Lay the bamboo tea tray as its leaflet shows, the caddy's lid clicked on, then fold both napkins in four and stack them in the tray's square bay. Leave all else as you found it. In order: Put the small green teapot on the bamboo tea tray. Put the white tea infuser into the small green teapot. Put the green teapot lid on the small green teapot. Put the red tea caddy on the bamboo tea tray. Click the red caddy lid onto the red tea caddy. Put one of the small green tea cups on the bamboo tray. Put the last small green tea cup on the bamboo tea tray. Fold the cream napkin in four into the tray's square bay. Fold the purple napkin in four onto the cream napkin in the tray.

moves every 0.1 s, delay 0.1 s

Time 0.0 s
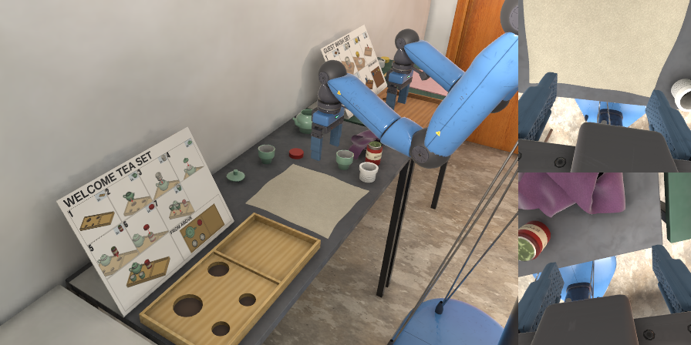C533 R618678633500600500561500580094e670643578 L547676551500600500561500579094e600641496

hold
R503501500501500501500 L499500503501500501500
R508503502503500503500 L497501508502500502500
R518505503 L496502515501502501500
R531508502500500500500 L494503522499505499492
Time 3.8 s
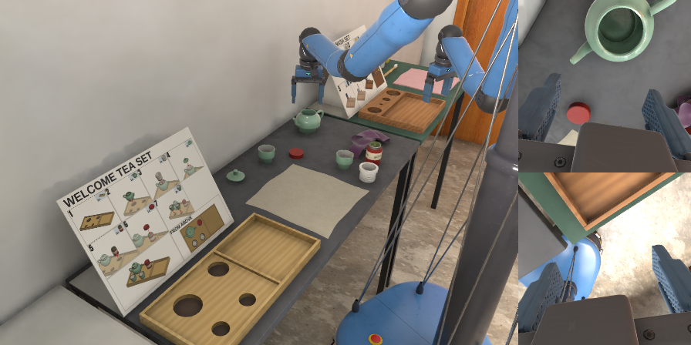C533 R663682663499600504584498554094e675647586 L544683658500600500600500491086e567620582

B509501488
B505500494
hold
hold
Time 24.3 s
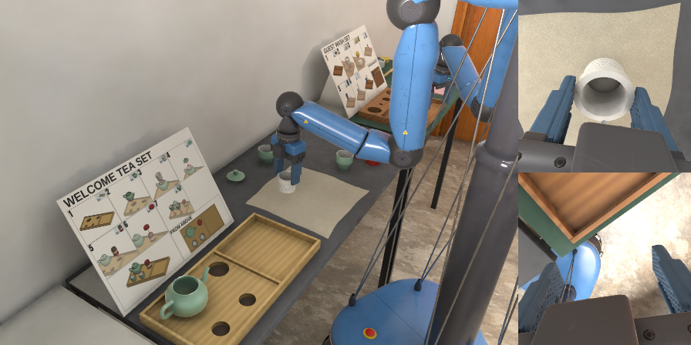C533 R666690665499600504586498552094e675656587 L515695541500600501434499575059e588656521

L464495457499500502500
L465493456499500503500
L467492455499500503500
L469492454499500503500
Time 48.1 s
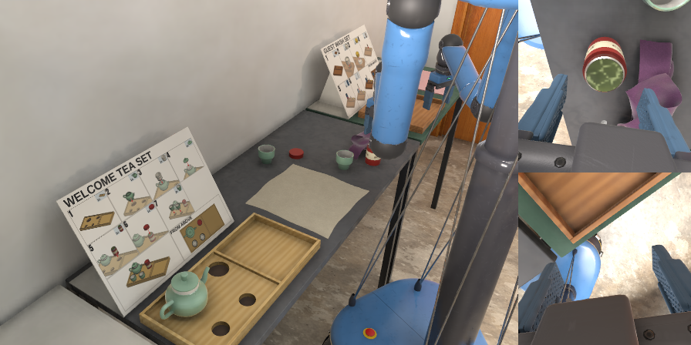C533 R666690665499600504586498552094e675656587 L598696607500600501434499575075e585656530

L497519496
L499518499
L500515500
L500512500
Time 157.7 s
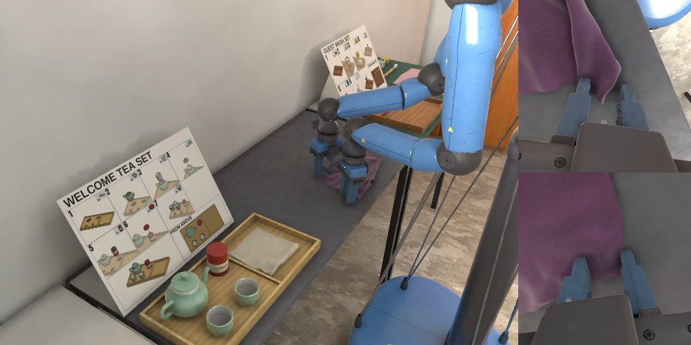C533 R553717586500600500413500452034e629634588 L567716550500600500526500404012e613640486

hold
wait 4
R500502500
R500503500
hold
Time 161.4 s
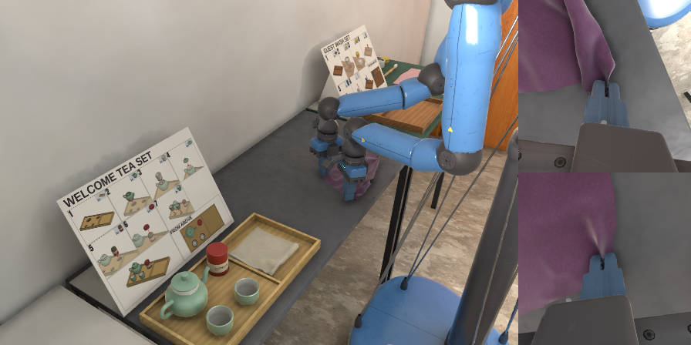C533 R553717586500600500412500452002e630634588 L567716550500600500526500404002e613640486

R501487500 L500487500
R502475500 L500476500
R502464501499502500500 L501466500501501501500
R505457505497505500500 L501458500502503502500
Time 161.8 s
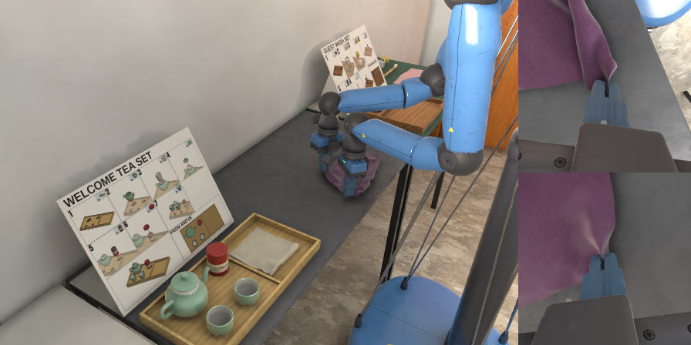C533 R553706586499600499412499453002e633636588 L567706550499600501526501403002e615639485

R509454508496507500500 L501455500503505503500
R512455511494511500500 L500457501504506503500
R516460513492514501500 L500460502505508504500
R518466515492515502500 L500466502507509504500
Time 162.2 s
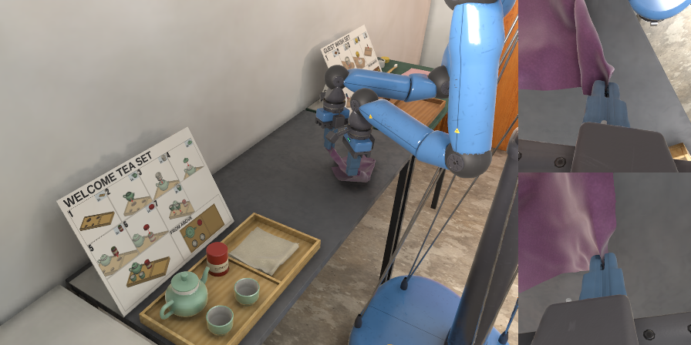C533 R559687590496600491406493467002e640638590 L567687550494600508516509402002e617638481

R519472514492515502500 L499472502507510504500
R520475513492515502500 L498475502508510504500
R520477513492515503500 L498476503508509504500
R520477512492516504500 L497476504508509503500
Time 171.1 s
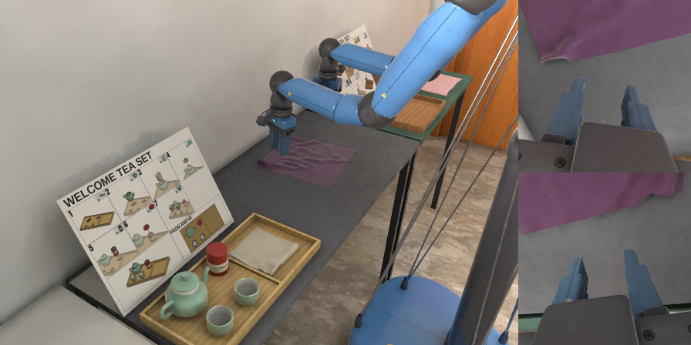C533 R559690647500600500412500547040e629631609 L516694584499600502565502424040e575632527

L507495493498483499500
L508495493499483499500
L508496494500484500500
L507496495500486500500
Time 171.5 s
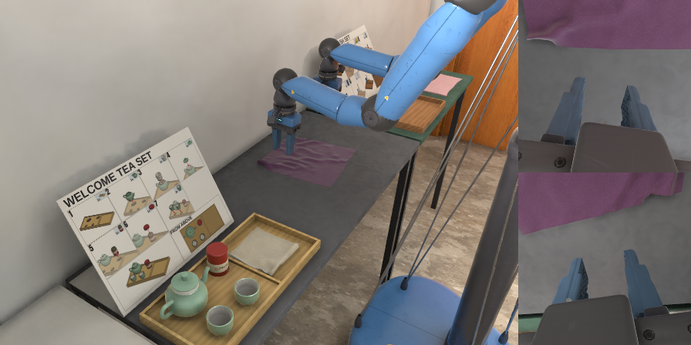C533 R559690647500600500412500547040e629631609 L520692581500600500584500446040e577633525

L507495495500492500500
L507495495500497500500
L505497496
hold
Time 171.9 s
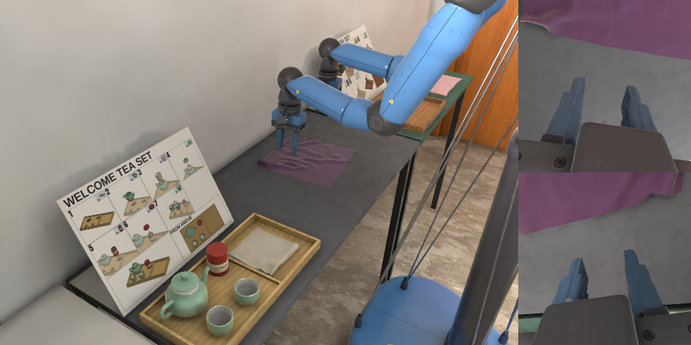C533 R559690647500600500412500547040e629631609 L522690579500600500588500453040e580635523

hold
hold
hold
R500505497 L502505502
R498513494 L505513505
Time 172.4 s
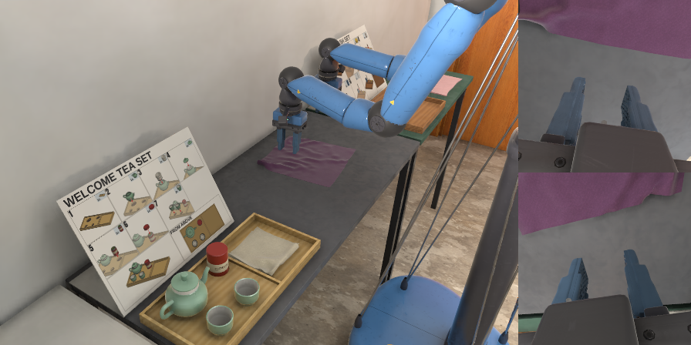C533 R559691647500600500412500547040e629632608 L523691579500600500588500453040e580635523

R496524488500499500500 L509524508500499500500
R495533484 L512533512
R495537483500499500500 L513537512500499500500
R495535484500499501500 L511535511
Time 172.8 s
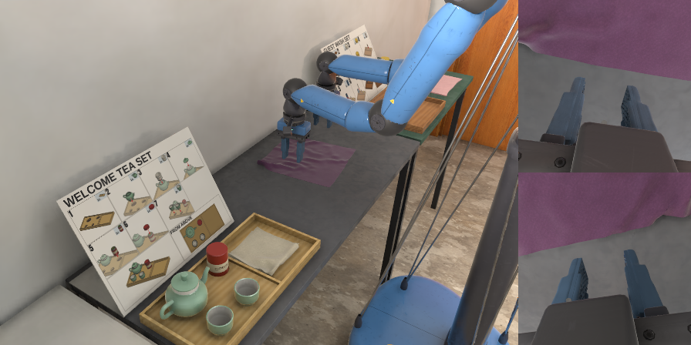C533 R557705640501600500411501546040e627631607 L527704583500600500589500454040e581634525

R497529489500499501500 L507529507
R499523494 L504523504
R500517498 L502517501
R500513500 L501513500
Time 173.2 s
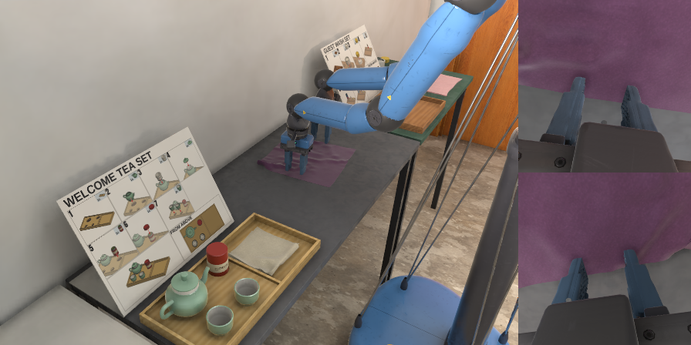C533 R556716637500600500411500546040e624630607 L530716586500600500589500454040e579633528

R500507500 L500507500
hold
hold
hold
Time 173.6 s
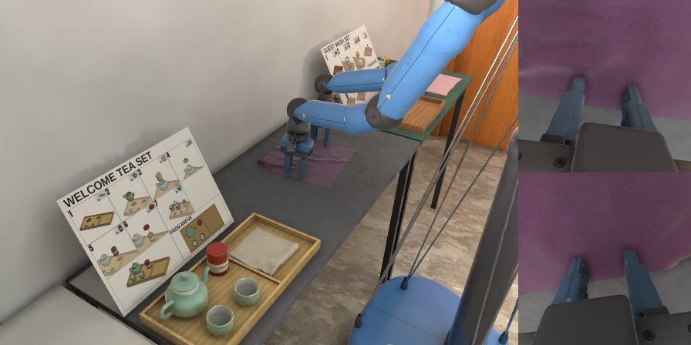C533 R556717637500600500411500546040e624630607 L530717586500600500589500454040e579633528

R500501500 L500502500500499500500
R500502500
L500503499
R501503500500500500490 L500503499500500500490
R501503501500500500490 L500503499500500500490
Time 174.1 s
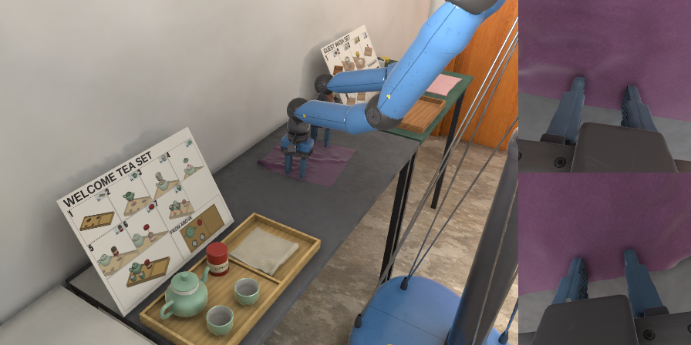C533 R556717637500600500411500546040e623629607 L529717586500600500589500455040e579633528

R501503501500500500490 L500503499500500500490
L500503499500500500490
R500503500500500500490 L499503499500500500490
R500503500500500500490 L499503500500500500490
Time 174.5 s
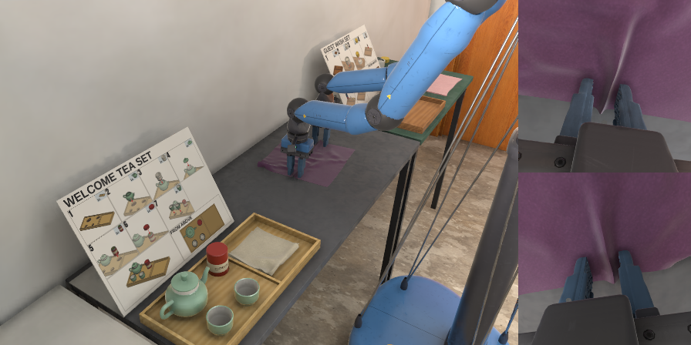C533 R556717637500600500411500546030e623629607 L530717585500600500589500455021e579633528

R500503501500500500490 L500503500500500500490
R500503501500500500490 L500504500500500500492
R501503500500500500490 L500504500500500500495
R500503500500500500490
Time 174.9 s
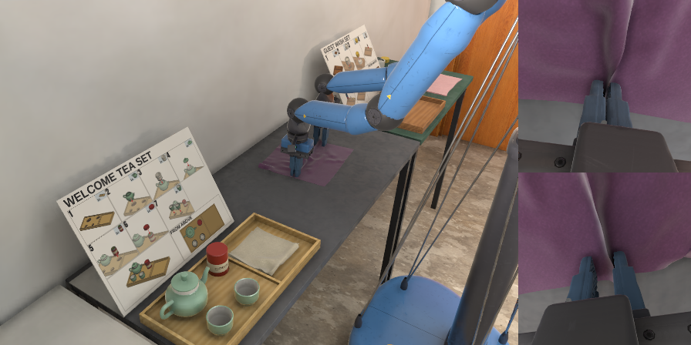C533 R556717638500600500411499546020e624629607 L530717585500600500589500455003e579633528

R500503500500500499490 L499503500500500500495
hold
R500503500499500500495
R501503500499500500495
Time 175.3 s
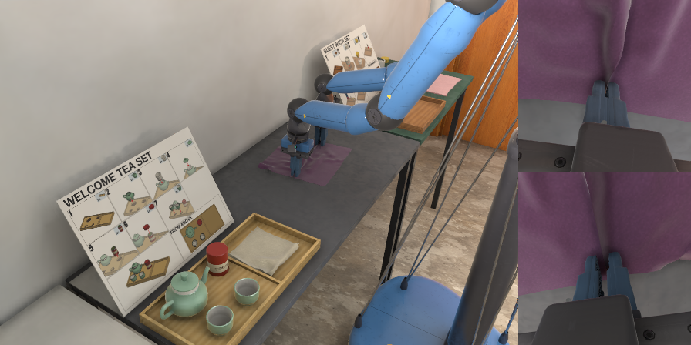C533 R556717638500600500411500546004e623629607 L530717585500600500589500455002e579633528

hold
R501503500
hold
R501502500500500500497 L500502500500500500506
R501497500 L500497500
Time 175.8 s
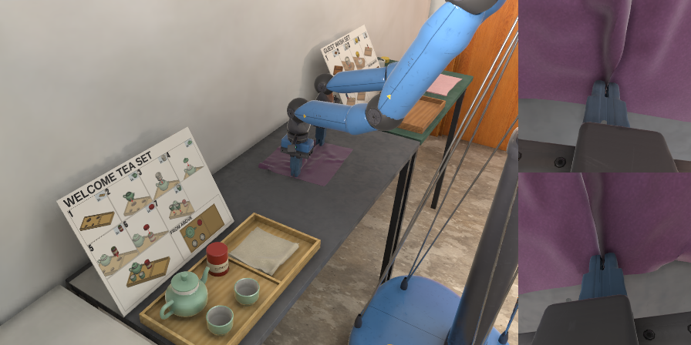C533 R556717638500600500411500546002e623629607 L530717585500600500589500455002e579633528

R501488500 L500489499
R500473500500499500506 L501473499
R502461500 L504461498500499500500
R507456499501496500500 L514456496501496499500
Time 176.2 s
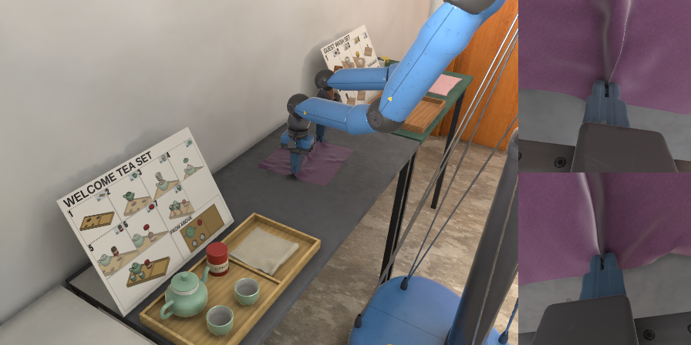C533 R556709638500600500411500545002e628632605 L530709585499600500589501455002e582635525

R512456498501493500500 L525457492501493499500
R517465497501490500500 L536465490501490499500
R520474497501487500500 L544475488501487499500
R521481497501486500500 L549481488501486499500
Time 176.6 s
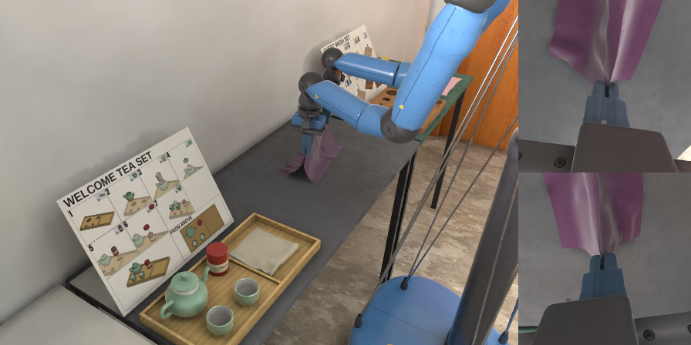C533 R562692637499600502406498534002e636636602 L542692581500600502594501467002e592639515

R521485496501485501500 L551484488501485498500
R521486494501485501500 L551486488502485498500
R521486493502485501500 L551487489502485499500
R521486493502485501500 L552486490502485499500
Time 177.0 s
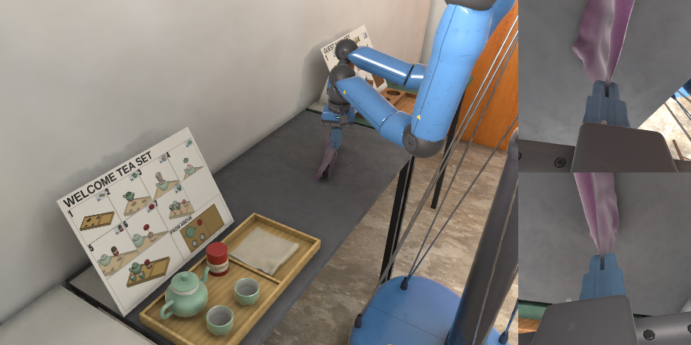C533 R571685634496600503401496512002e645639598 L564685576500600505599500488002e602641502

R520486492501485501500 L552486490502485499500
R520486491500486501500 L551487491501485499500
R518490490500487500500 L547490493501486499500
R509507492499490497500 L530506494497490499500
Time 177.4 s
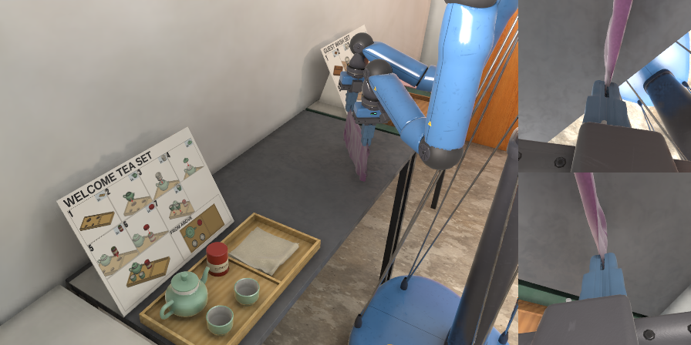C533 R580679630494600504401494489002e654640594 L586679571499600507599501511002e606641491

R497524494497494494500 L510523495494494497500
R484530495498497493500 L490530496495497496500
R475528495499499494500 L478529496498499496500
R473526495500500495500 L473527495500500496500
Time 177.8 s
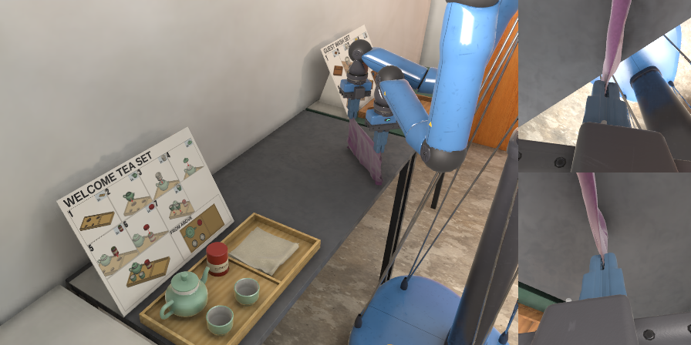C533 R575690627503600500402503481002e647639596 L586690569503600501598497519002e606641492

R473525494501500496500 L473526494501500496500
R472524493502500496500 L473525493501500496500
R472524494502500496500 L473524493501500496500
R472525495501500496500 L472525494501500496500
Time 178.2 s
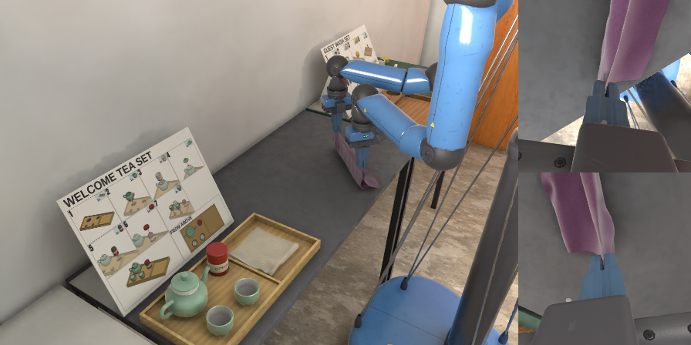C533 R564700625510599502402510481002e632635599 L576700567510600502598490519002e606641495

R472525495501500496500 L472525495501500496500
R475522495501500497500 L475522495501500497500
R479519495500500497500 L479519495501500497500
R483516496500500497500 L482516496500500497500
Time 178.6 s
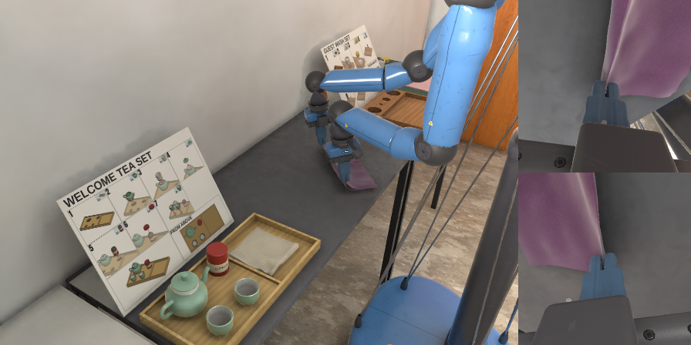C533 R552712623517599503403517481002e614625602 L563712564517598504597483518002e603641501

R486512497501500498500 L487512497500500498500
R491508498 L491508498
hold
R500501499 L499500500
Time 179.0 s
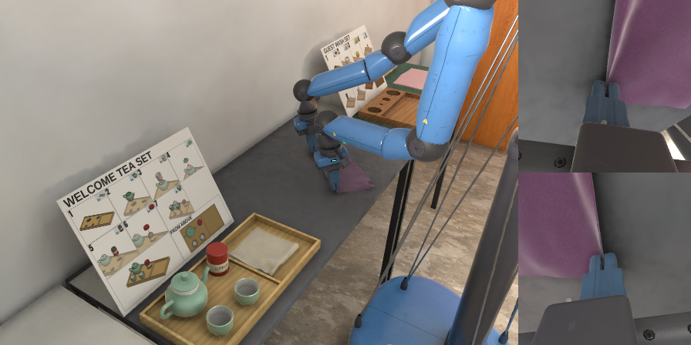C533 R547716622519598504404519481002e601614604 L558716564519598504596481518002e600641504

hold
hold
R501500500500500499522 L500500500500500500522
hold
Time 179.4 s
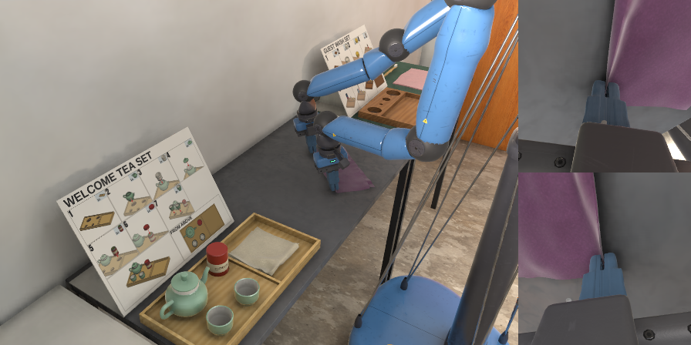C533 R547716622519598504404519481002e600613604 L559716564519598504596481518002e600641504

hold
hold
hold
hold
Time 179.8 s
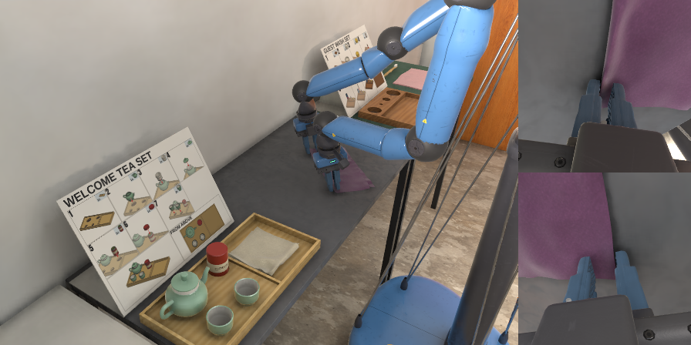C533 R547716622519598504404520481024e600612604 L558716564519598504596481518024e600641504

hold
hold
R498494500500500501500 L499494500
R498488500500501502516 L498487499500500502516
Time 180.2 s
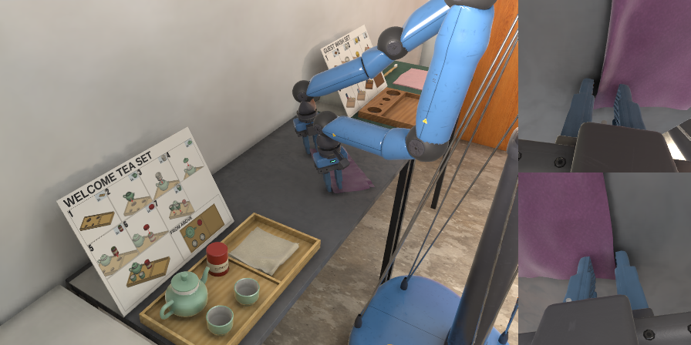C533 R547715622519598504404519481024e602615604 L558715564519598504596481518024e600641504

R504482501499503504500 L497482498499503503500
R508478502499506504500 L497479498499506504500
R512477503499508504500 L496477498499507504500
R520479505499511504500 L496479498499511504500
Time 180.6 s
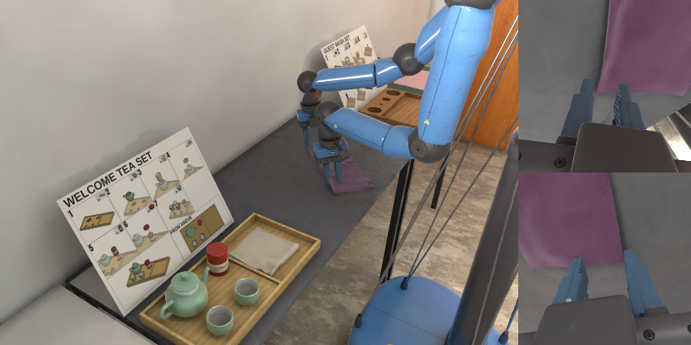C533 R549706623513599501401513489040e616626602 L557706563513599502598487511037e601641502

R529481507500515504500 L496481498500515504500
R534482507500517503500 L497482499500517504500
R536483505500518503500 L497483501500517504500
R536484504500518503500 L497484503500517503500
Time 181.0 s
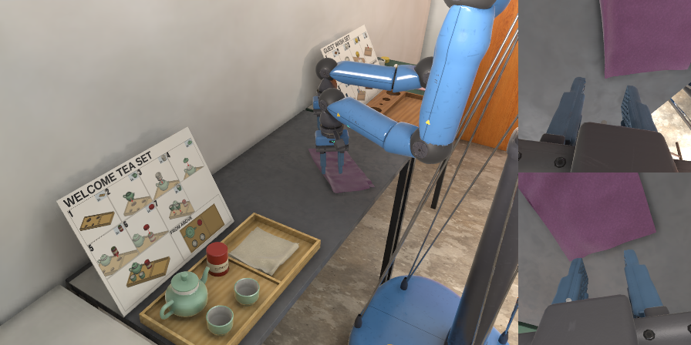C533 R563698625507600499401507514040e635636599 L555698563507600499599493487040e602641502

R536484503501517503500 L496484504500518503500
R535485501501517503500 L495484505501518503500
R533486499501518502500 L494486507502517503500
R530489495500518502500 L493489509502517502500
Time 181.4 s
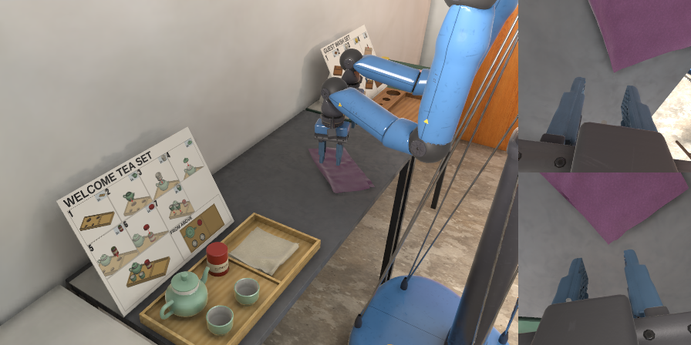C533 R580690625501600499409501542040e651640595 L552690566502600500590499457040e601641503

R526492491500518502500 L492492512502517501500
R521495487500518501500 L491495515502517500500
R515498485499517501500 L491497516502517499500
R511500483499517501500 L490499518502517499500
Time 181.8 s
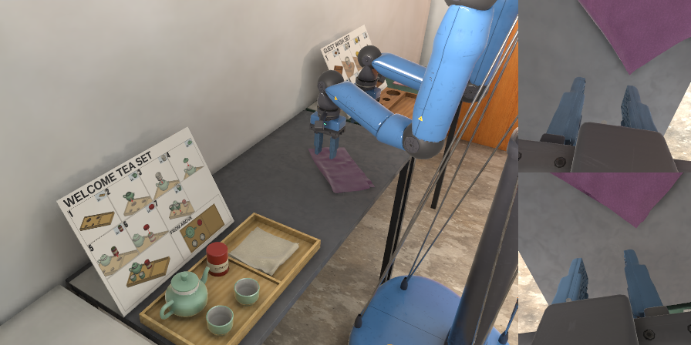C533 R589688619498600499424499565040e661641590 L549688572503600502576500435040e597641508

R508501482499518501500 L491501518503518498500
R505502481498517501500 L494502518503518498500
R503502481498517501500 L495501518502517498500
R502501481499517501500 L496501518502517498500
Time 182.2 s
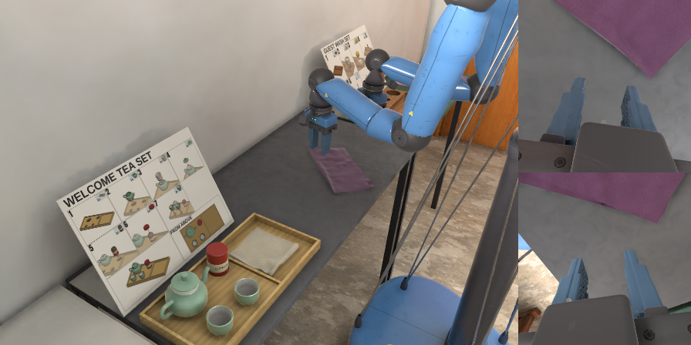C533 R590689611496600498444500583040e667641588 L546689580507600505556500417040e592639515

R501501482499517502500 L498501518502517498500
R499502483499517502500 L500501517502517497500
R498502483499517501500 L501501517501517497500
R496501485499516502500 L502501515501516497500
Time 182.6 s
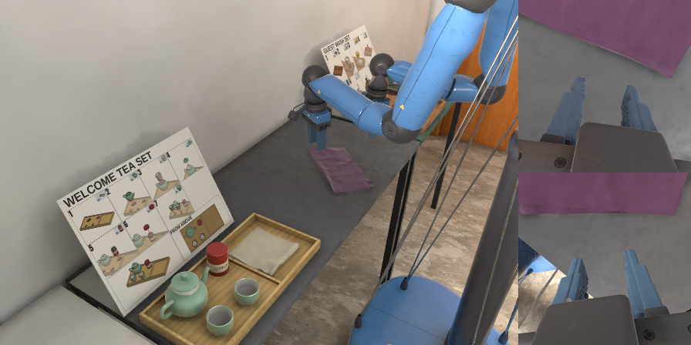C533 R590690604494600498465500594040e671641587 L546690587512599504535500406040e587637521

R496501487499514502500 L502501512501513498500
R497501491499510501500 L502501508501509499500
R498501495499506500500 L502500505501506499500
R499500497
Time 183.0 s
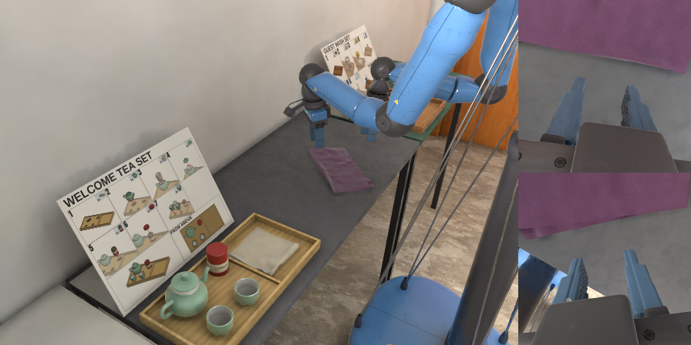C533 R588690600492600498481500598040e671641587 L547690591515599503520500402040e585636525

L500500500
hold
hold
R500505500 L502505501
R499513500501500498500 L505513501500500499500
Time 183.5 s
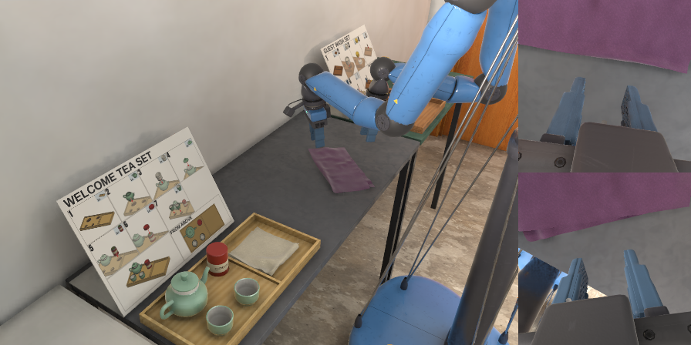C533 R588691600492600498481500598040e671641587 L547691592515599504519501402040e585636525

R497524500501500496500 L510524502
R495533500501500494500 L513533504500500499500
R495537500502500494500 L514537504500500498500
R495535500502500495500 L513535503501501498500
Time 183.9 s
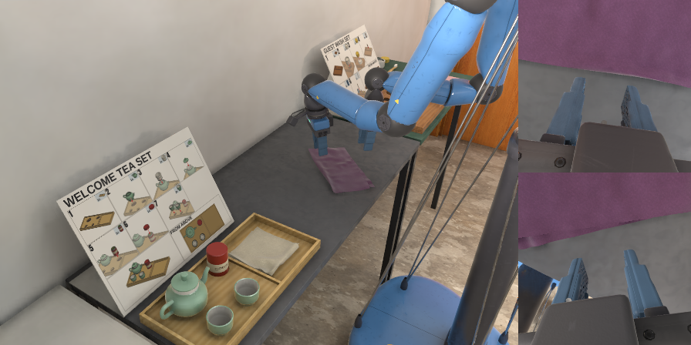C533 R587705600500600500481500598040e666641589 L552705593518598503519499402040e586636526

R497529500 L509528502
R498522499500500499500 L505521501
R499516499 L502515501
R499512500500500500500 L501511500
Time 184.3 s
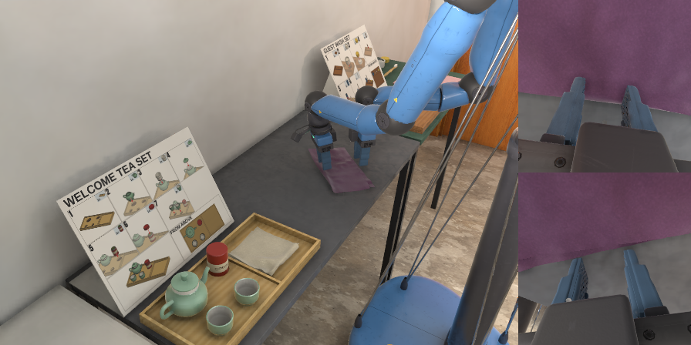C533 R585716599503600501481500598040e661641589 L555715593519598503518500402040e586635527

R500507500 L500506500
hold
hold
hold
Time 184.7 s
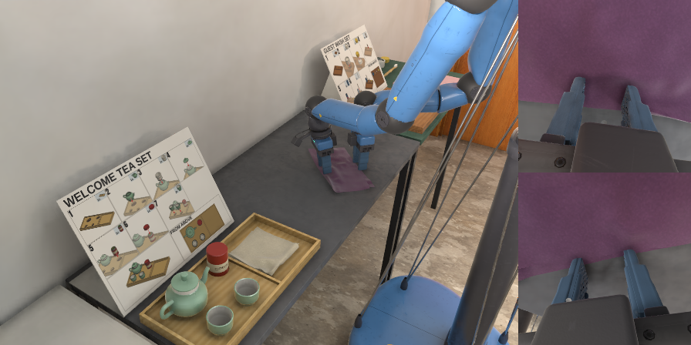C533 R585717600503600501481500598040e661641589 L555717593518598504518500402040e586635527

hold
R501502500
L500502500
L500503500
R501502500500500499490 L500503500500500500490
R501502500500500499490 L500503500500500500490
R501502500500500499490 L500503500500500499490
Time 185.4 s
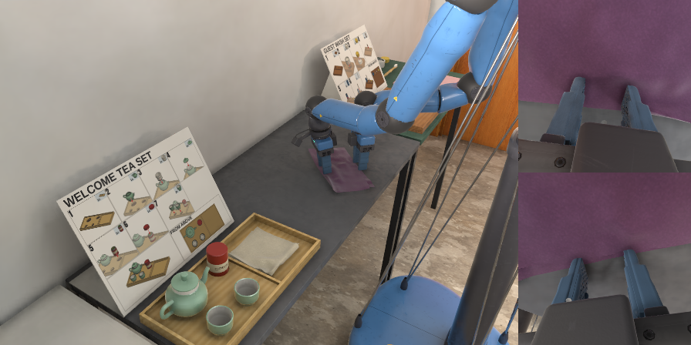C533 R585717599503600501481500598040e661641589 L555717594518598504519500402040e586635528

R502503500
R501503501500500500490 L499503499500500500490
R501502501500500500490 L500503499500500500490
R502502500500500499490 L500503499500500500490
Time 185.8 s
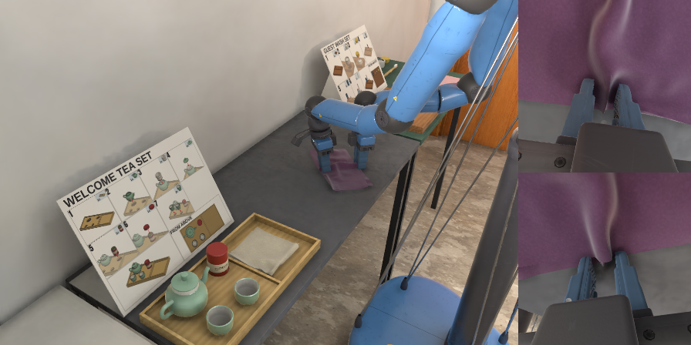C533 R585717600503600500481500598020e661641589 L555717594518598504518500402021e585635528

R501502500500500499490 L500504499500500500490
R501503500500500499490 L500503499500500500494
L500503499500500499494
R501502500500500499491
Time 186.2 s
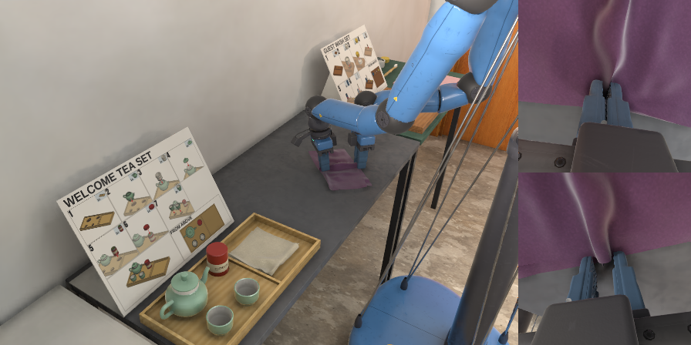C533 R585717599503600500481500598011e661641589 L555717593518598504518501402003e586635527

R501502501500500499495
R501503501500500499495
hold
hold
R501496501500500500497 L500497500499500500497
